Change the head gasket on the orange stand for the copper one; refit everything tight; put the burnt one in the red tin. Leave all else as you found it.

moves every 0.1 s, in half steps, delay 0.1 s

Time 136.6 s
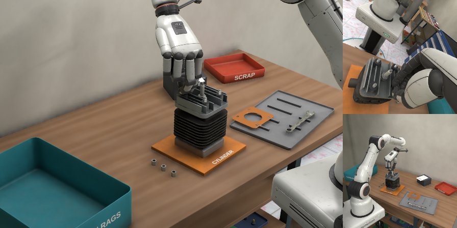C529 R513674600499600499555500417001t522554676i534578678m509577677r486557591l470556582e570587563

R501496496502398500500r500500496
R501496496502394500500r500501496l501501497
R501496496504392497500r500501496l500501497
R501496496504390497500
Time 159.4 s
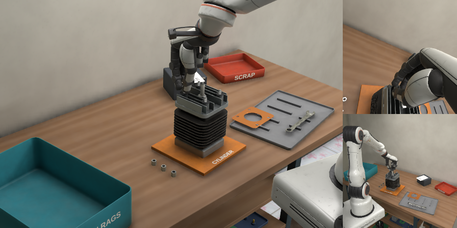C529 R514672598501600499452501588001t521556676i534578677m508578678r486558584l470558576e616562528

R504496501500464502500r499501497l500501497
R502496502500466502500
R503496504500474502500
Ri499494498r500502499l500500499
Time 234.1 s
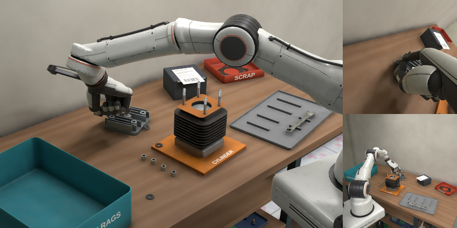C529 R454716616498600494540507592000t546611634i541656672m507557591r486553584l469554577e541622554

R488486504i500499501
R492470503i500500501
R498460502
R500460502
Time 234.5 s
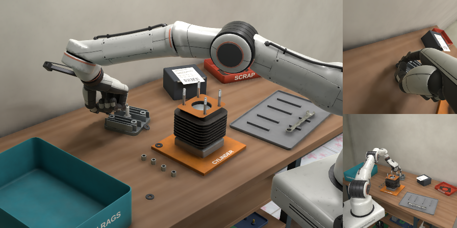C529 R452714617498600493539507592000t546611634i541655673m507557591r486553584l469554577e540624554

R502472500
R502486498
hold
hold
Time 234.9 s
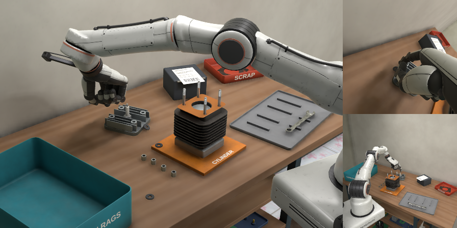C529 R452708617497600493539507592000t546611634i541656673m507557591r486553584l469554577e541623554

hold
R504492501
R507486503
R513480508
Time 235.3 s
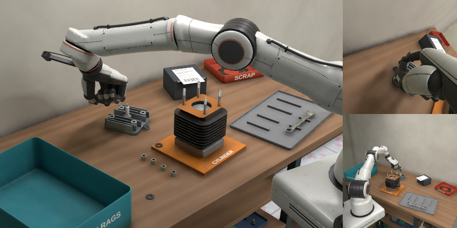C529 R452707617497600493539507592000t546611634i541656673m507557591r486553584l469554577e541623554

R523476514502500500500
R537476526504500499500
R548478532504500499500
R555480539506500497500
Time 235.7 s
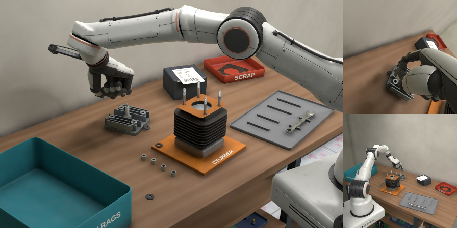C529 R459702623498600495539505592000t546611634i541656673m507557591r486553584l469554577e546613555

R555480539506500497500
R551484536506500497500
R544486531
R532490521504500499500
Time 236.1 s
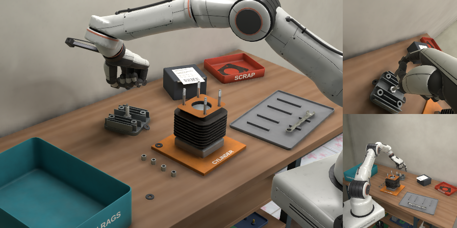C529 R468699630499600499539501592000t546611634i541656673m507557591r486553584l469554577e550606557

R520494513
hold
R504498501
hold
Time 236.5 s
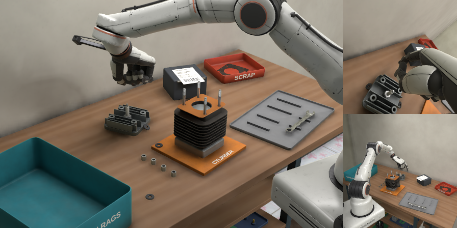C529 R471699633499600500539500592000t546611634i541656673m507557591r486553584l469554577e553603558

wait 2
Rt500491511i498499500m500499505
Rt496461534i496497502m500501533r500501502
Rt487422544i494493504m500536574r500500502l501500502
Rt478391530i494490505m501582578r500502507
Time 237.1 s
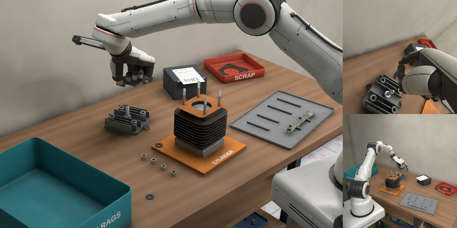C529 R471699633500600500539500592000t546600647i539655673m507555600r486554584l469554577e553603558

Rt482422512i496495502m501580550r500501505l501502506
Rt487448496m502552513r500501504l501501505
Rt494478495m501525500r500501502
Ri500502500r500501502l500501502
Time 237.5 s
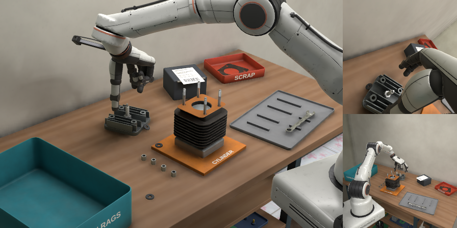C529 R471699633500600500539500592123t525497679i534647677m508636678r486555590l470555583e553603558

Rr500501502
Rr500501502
hold
R504500499t500502501i500494501m500497500r500501501
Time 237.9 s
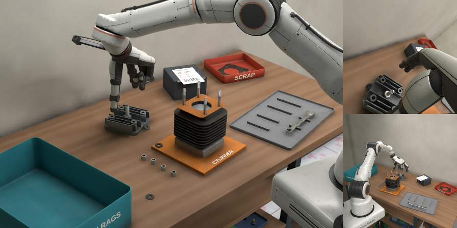C529 R471699633500600500539500592136t521484675i534649677m509649678r486556593l470556585e553603558

R504506499t500505501i500493501m500495500
R504514499m500495500
R502530500t500504501i500498500m500498500
R502542500t500511503i500495501m500495500r499501498l501500498
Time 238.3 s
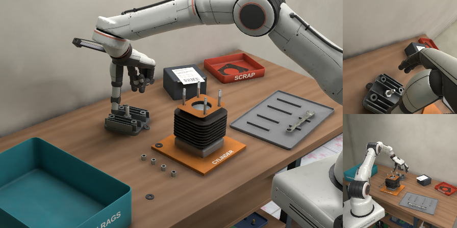C529 R472701633500600500539500592133t521488676i534642678m509644678r486557593l470556585e552603558

R502548498t500502501i500499500m500499500r499500500l501500500
R504544497500502500500t500508502i500496501m500494500r500500498l500500498
R504540499t500495498i500503499m500501500r500500502l500500501
R502532500500500500500i500498500m500497500
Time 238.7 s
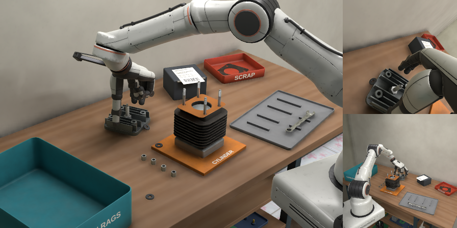C529 R472712632500600500540500592122t522495678i533639679m509640678r486557592l470556584e550607559

R502518500t500497498i500497499m500495500r500500502
R502508500t500503499i500495500m500495500
Rt500505500i500495500m500495500
Rt500505500i500494500m500495500
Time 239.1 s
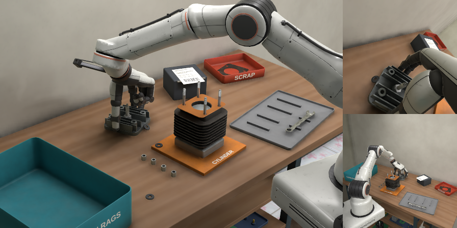C529 R472716633500600500540500592119t522495677i533635678m509636678r486557594l470556585e549610559

Rt500506500m500495500
Ri501500500m500495500
Rt500505500i500501500m500495500
Ri500497500m500498500
